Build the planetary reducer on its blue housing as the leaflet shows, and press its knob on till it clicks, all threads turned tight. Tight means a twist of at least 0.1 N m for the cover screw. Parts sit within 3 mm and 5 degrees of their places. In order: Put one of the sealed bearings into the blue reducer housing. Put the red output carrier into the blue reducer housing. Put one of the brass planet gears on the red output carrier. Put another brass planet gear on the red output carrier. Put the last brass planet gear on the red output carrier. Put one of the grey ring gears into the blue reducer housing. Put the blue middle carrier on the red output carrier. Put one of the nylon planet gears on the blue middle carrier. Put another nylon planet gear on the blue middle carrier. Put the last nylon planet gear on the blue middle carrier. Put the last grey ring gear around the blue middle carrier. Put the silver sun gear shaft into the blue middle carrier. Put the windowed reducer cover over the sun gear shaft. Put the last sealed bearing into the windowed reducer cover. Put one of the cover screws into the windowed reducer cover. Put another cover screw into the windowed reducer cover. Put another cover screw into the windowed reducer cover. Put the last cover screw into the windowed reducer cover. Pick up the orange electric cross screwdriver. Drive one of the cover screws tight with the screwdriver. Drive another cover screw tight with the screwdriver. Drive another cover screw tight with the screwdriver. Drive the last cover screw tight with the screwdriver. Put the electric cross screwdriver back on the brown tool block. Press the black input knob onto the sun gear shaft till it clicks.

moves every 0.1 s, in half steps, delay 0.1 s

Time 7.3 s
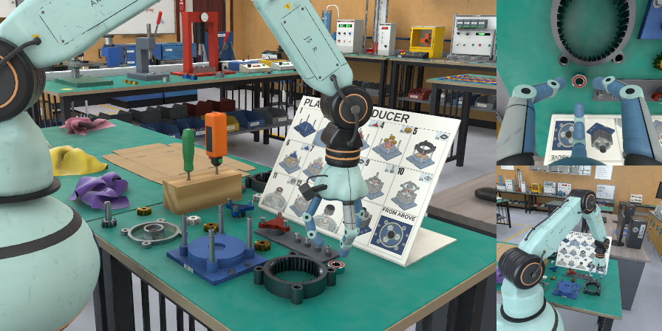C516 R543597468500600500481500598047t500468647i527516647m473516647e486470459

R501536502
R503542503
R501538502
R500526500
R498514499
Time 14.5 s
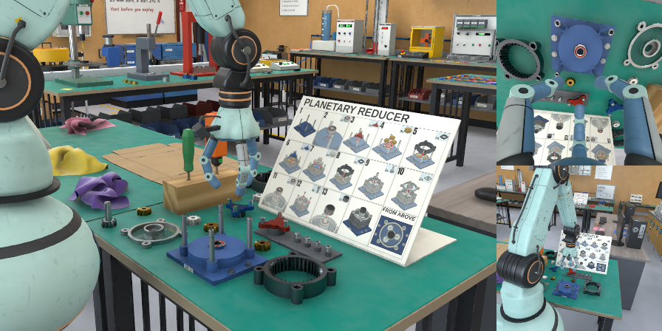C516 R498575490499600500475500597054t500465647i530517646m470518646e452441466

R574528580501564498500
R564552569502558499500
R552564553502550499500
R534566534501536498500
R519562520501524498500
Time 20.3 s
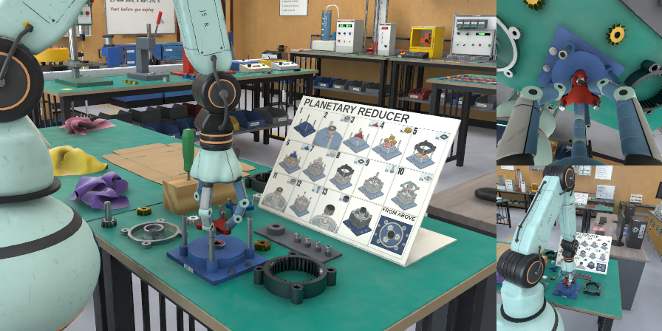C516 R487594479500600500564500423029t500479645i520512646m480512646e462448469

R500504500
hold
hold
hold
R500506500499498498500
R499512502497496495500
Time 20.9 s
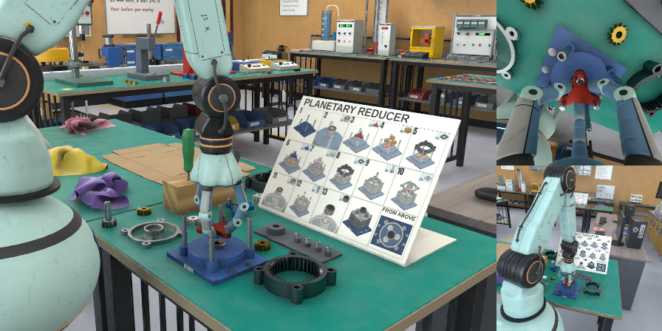C516 R487595479500600500564500423029t500479645i520511646m480512646e463449469

R497518503
R498522501
R500522500
R502518501
R500510500
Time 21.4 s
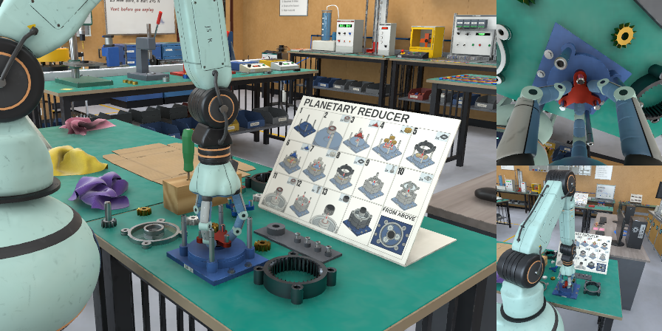C516 R487600479502600499565498424029t500479645i520511646m480512646e467453472

hold
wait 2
R500500500t500514493i479489489m521489489
Rt500505498i492496497m507496497
Rt500499500i501500500m499500500
Rt500497500i503501500m498502500
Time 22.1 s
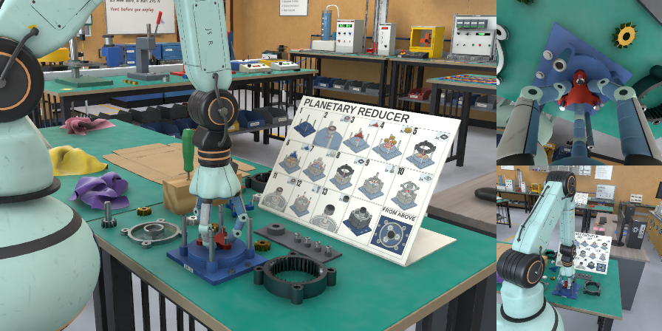C516 R487601479502600499565498424030t500478645i520512646m479512646e467454473

Rt500496500i504502500m497503500
hold
Rt500498500i503502500m498501500
Rt500497500
Rt500497501m499500500
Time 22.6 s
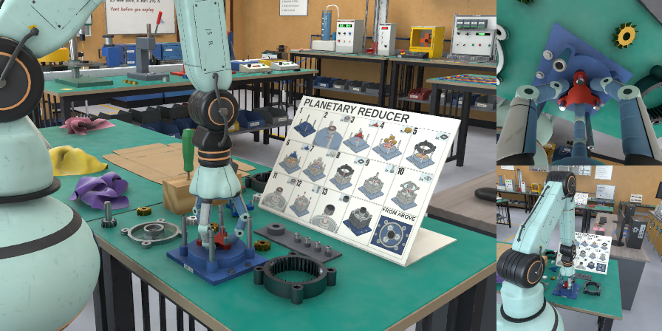C516 R487601479502600499565498424040t500473646i525514647m475515646e467454473

hold
hold
R500490500t500499500m499500500
R500478500
R500458500
R500442500t500498500i502501500m498501500
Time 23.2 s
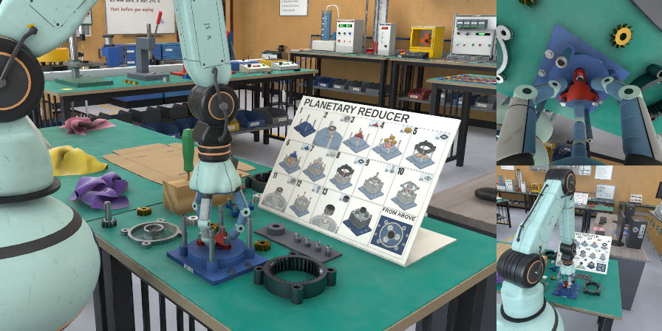C516 R487597479502600499565498424043t500470646i526515647m474515646e466452472

R504430501500496500500
R511430505499492502500
R529444516499482502500
R546462527499470502500
R565480536499460502500
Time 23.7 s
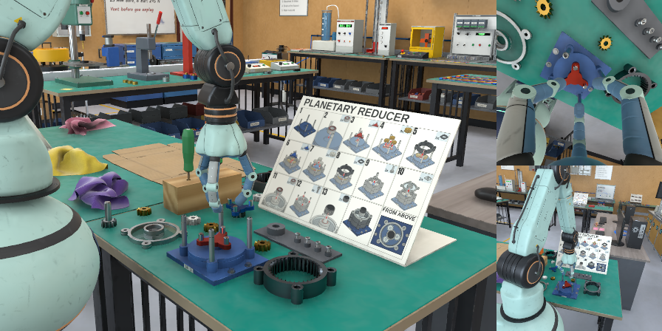C516 R491581482502600500573498431047t500468646i527516647m473516646e454441466

R572500540499454502500
R566524539499454502500
R552544531501462502500
R535556518502474501500
R519556507502486499500
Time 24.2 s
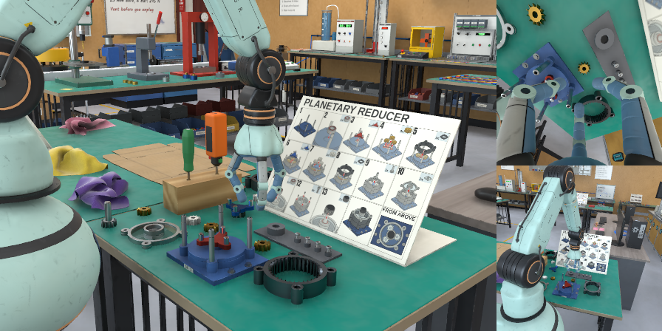C516 R508585491499600500593500463047t500468646i528516647m473516646e463449471

R507544504501494498500
R501530502
hold
hold
hold
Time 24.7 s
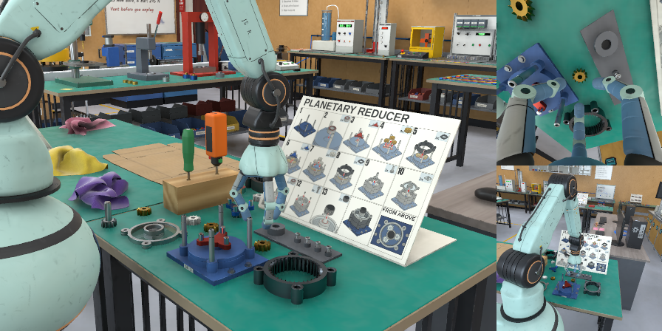C516 R509594492500600500595500467047t500468646i528516647m473516646e470456474

hold
R500502500
hold
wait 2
R500508500
R498518499
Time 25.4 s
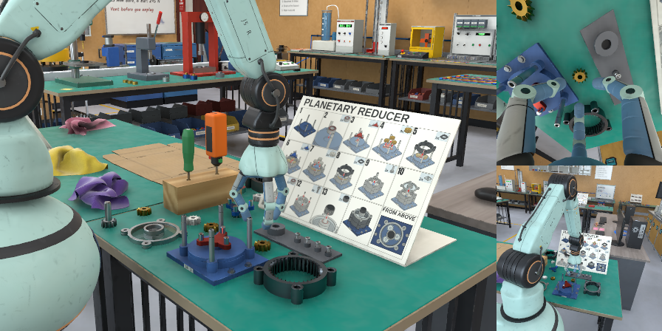C516 R509594492500600500595500467047t500468646i528516647m473516646e470456474

R498532501
R498542501500498500500
R498546501
R498542501
R500532500
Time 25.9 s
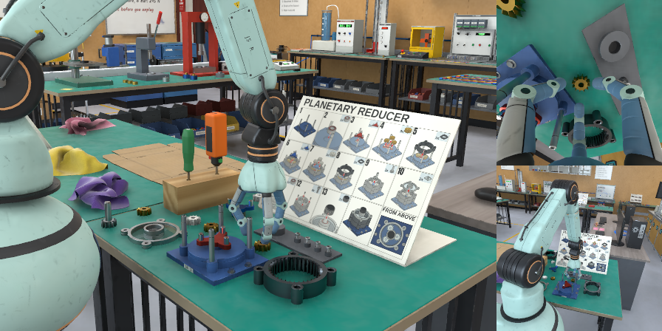C516 R509603492500600499595500468047t500468646i528516647m473516646e474463477

R500522500
R500512500
hold
hold
Rt500506500i495497500m504497500
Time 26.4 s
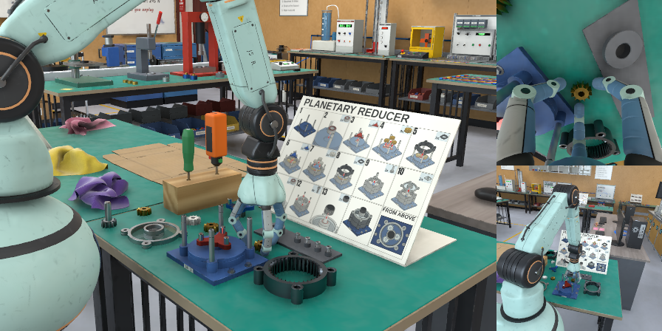C516 R509608492500600500595500468047t500468646i527516646m473516646e477466478

Rt500512500i490494500m510494500
Rt500512500i490494500
Rt500502500i496498500m504498500
Rt500504498i493496497m507497497
Rt500512494i483491491m516491491
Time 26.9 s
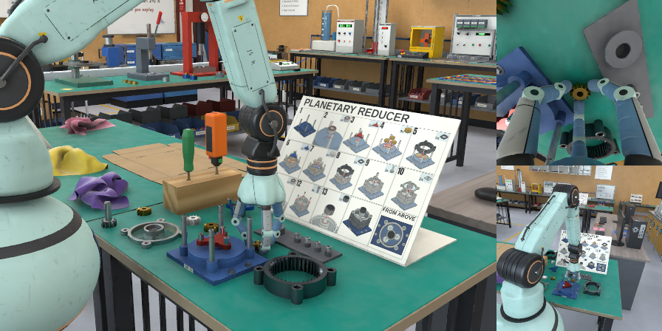C516 R509608492500600500595500468030t500478647i521512647m479512647e477466478

Rt500520490i475486485m524486485
Rt500520490i476486485
hold
Ri478486486
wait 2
R500490500
R500476500
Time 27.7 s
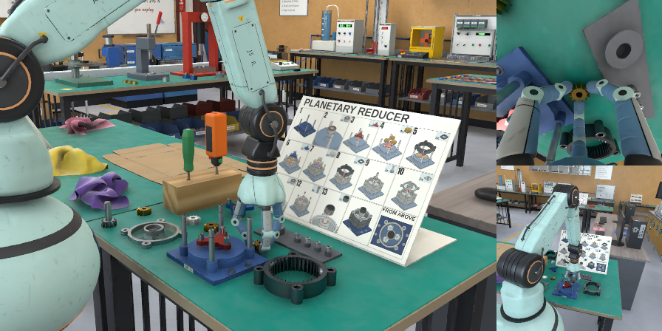C516 R509609492500600500595500468025t500480646i518511645m482510645e477466478

R502452501
R502434501500504500500
R500426500500512500500
R495424496499520502500
R472430490499528502500
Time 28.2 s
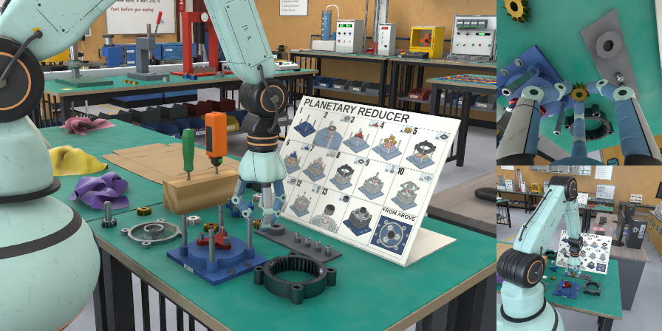C516 R509595492501600500593500464025t500480646i518511645m482510645e470457474

R446438485500538500500
R432452482500544500500
R431470479499546502500
R443496480499540502500
R462520486499528502500
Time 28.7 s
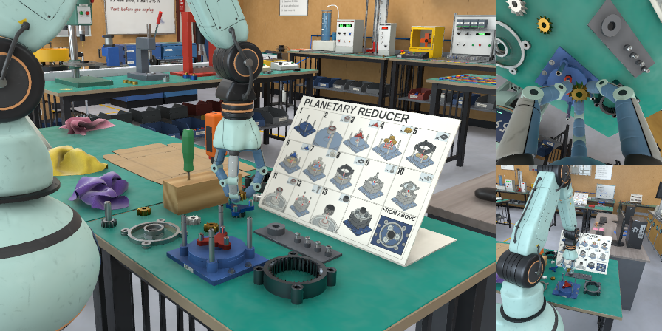C516 R495580488500600500575500434025t500480646i518510645m482510645e455443468

R481540493499516502500
R494554498i479485486m521486487
R500548500
R500530500
R500512500
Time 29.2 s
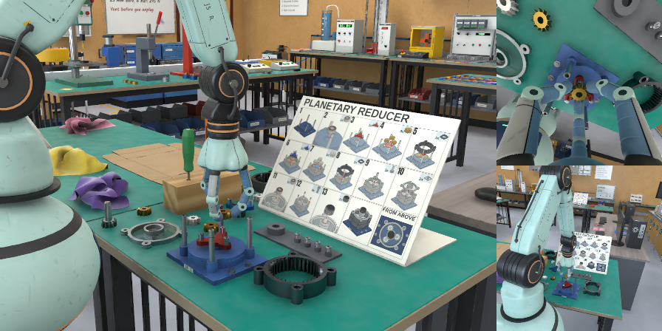C516 R490590486499600500565501424025t500479646i518510645m482510645e460448471

hold
R500500500
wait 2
R500504500500498500500
R499510502502496501500
R501516502
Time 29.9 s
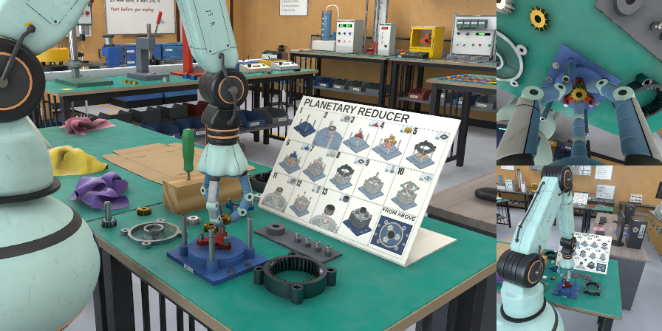C516 R490592486499600500565501424025t500479646i518510645m482510645e462449472

R502520501
R500520500
R500514500
R500508500
hold
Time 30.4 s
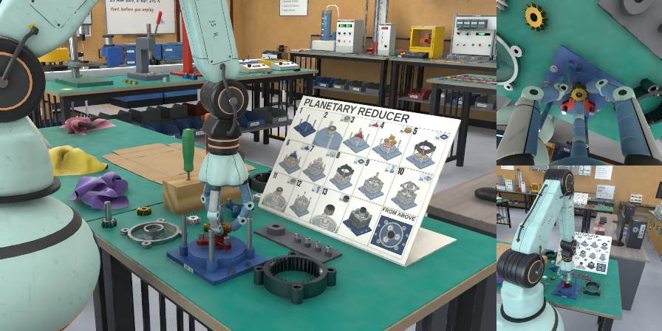C516 R490597486499600501566501425025t500479646i518510645m482510645e465452474

hold
hold
Rt500510496i489492495m511493495
Rt500499500i499500500m501500500
Rt500498500i502501500m498501500
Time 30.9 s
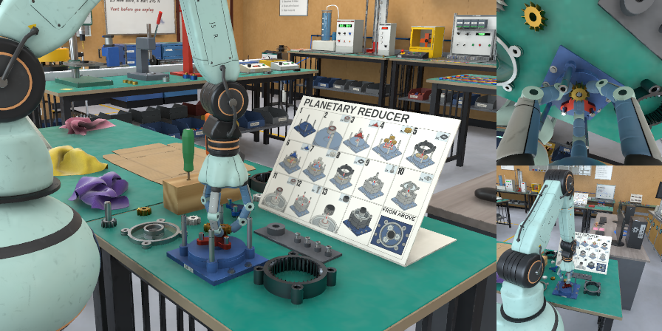C516 R490597486499600501566501425026t500479646i518510646m481510645e465453474

Rt500497500i503502500m497502500
hold
Rt500498500
Rm499501500
hold
Rm499500500
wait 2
R500488500
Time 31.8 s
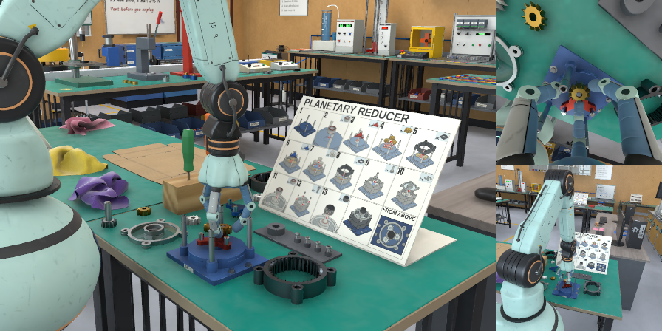C516 R490597486499600501566501425034t500475646i522512646m478512645e465453474

R500474500
R498452499t500499500i501501500m499501501
R500436500t500494500i505503500m495503501
R498430506500504500500i506503500
R496436514498508499500m496503501
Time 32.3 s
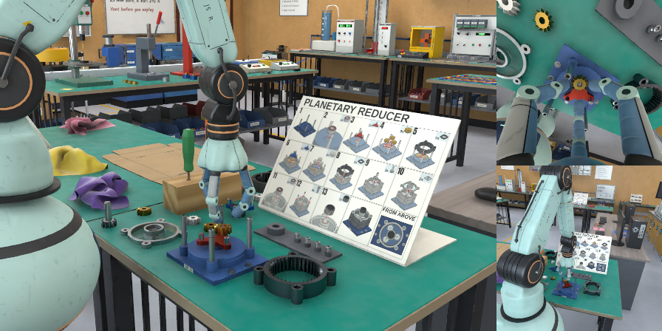C516 R490588487499600501566501425037t500473646i523513646m477513646e459446470

R491458533498516499500
R485484554500524500500
R480512573500536500500i500501501
R476534587500546500500
R476558589500546500500
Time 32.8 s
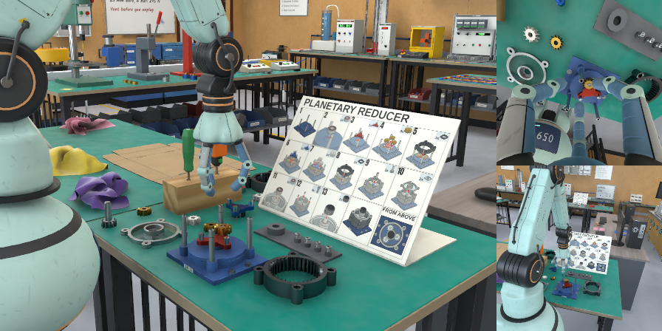C516 R487579498500600501551500414047t500469646i528516646m473516647e451442472

R477572579500540500500
R481576555500530500500
R489568532500518500500
R494550515502508501500
R498532506
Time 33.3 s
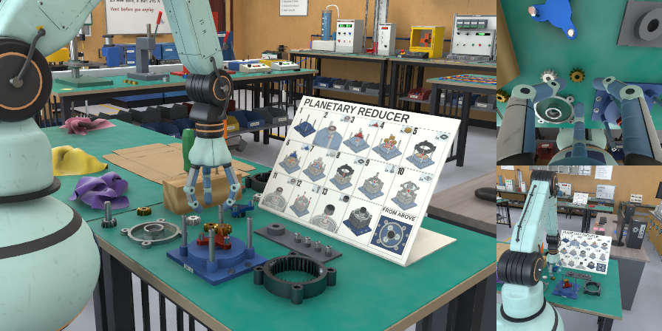C516 R482597515500600499521499402047t500469646i527516647m473516647e457456490

R500516500
hold
hold
hold
hold
R500502500500508500500
